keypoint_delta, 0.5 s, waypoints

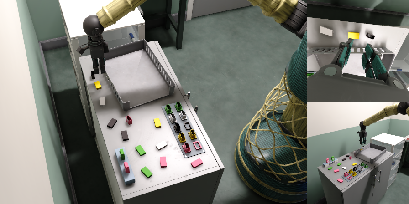R -222 1159 1141, 0 100 0, -14 0 99, 36. Base. Camera 1264, 1 78 63, 100 -2 0

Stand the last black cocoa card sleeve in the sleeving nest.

R445539531497499500500499500 B500500500
